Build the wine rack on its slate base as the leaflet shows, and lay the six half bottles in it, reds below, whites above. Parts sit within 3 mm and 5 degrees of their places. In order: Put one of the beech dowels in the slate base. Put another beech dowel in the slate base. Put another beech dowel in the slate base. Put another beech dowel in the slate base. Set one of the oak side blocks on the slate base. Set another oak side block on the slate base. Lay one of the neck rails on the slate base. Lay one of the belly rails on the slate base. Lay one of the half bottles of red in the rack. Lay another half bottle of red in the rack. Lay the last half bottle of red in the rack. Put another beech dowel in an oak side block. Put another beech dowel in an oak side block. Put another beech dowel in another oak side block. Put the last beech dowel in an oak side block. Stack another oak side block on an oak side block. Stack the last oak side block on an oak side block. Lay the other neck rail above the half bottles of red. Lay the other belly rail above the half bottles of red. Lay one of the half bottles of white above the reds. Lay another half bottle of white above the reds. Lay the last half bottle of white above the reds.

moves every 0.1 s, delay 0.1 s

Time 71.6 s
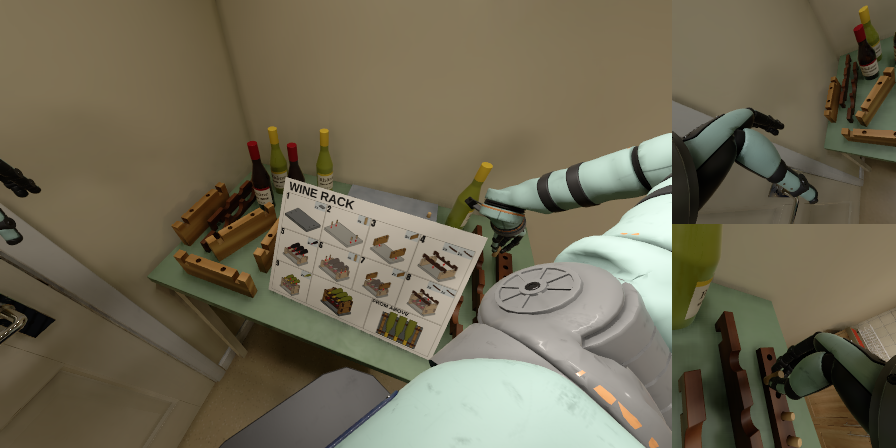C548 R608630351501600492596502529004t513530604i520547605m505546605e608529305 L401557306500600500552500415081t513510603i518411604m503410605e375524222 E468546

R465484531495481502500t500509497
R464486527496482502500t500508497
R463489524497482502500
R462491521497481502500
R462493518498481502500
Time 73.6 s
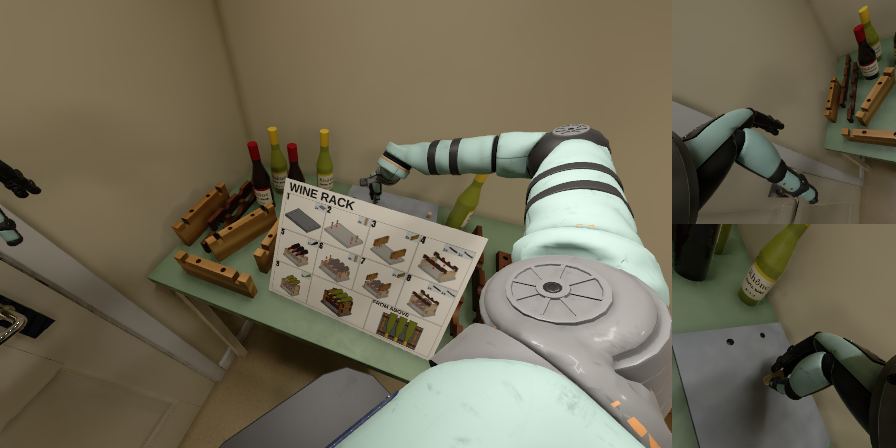C548 R530628392504600492485509598004t513530604i520546605m505546605e586552331 L401558305500600500552500415081t513510603i518411604m503410605e375524221 E468546

R470514506505485503500
R474512504504488502500
R481510502503491501500
R489509500502494501500
R494506499501497501500
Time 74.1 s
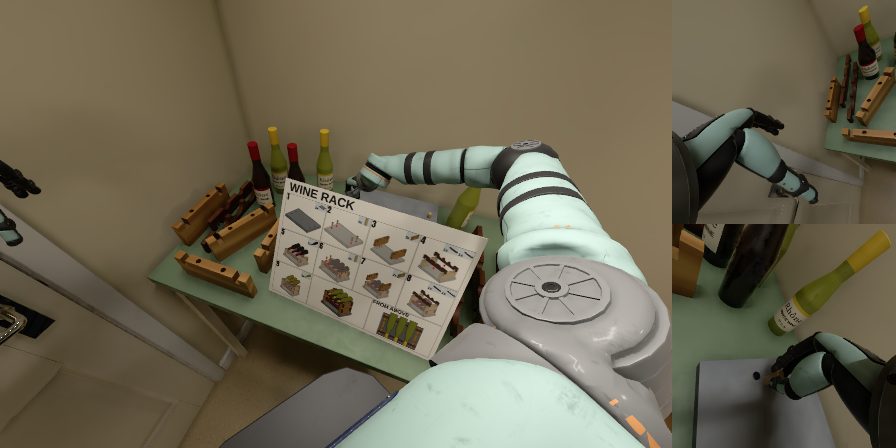C548 R514635396501600499460501592004t513530604i520546605m505546605e578560334 L401558305500600500552500415081t513510603i518411604m503410605e375524221 E468546

R498502499
hold
hold
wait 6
R499499498
R498500497500500502500
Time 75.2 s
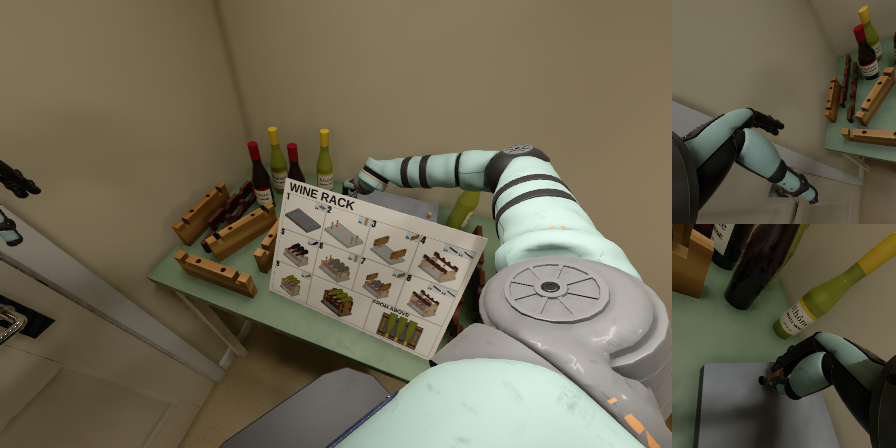C548 R513637396500600500457500590004t513530604i520546605m505546605e577561335 L401558305500600500552500415081t513510603i518411604m503410605e375524221 E468546

R498501497
R499501498
R500501498
R500501499
R500501499
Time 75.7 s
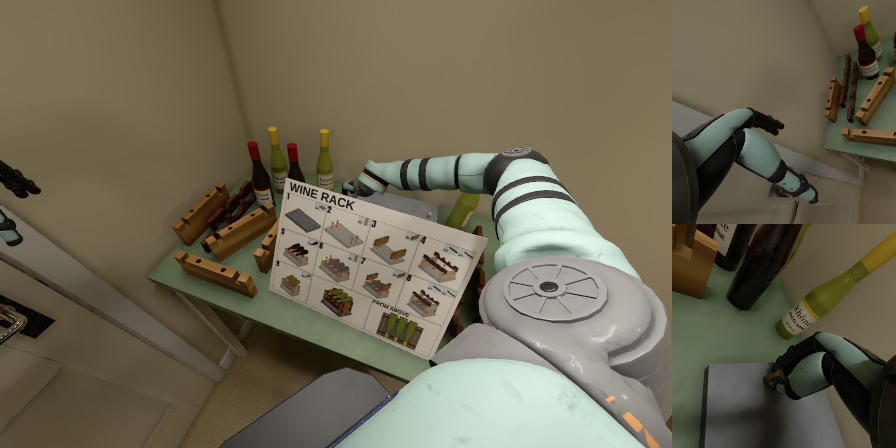C548 R512639396499600500457500590004t513530604i520546605m505546605e577562334 L401558305500600500552500415081t513510603i518411604m503410605e375524221 E468546

R500502499
R500502499
R500502498
R500503498
R500503499
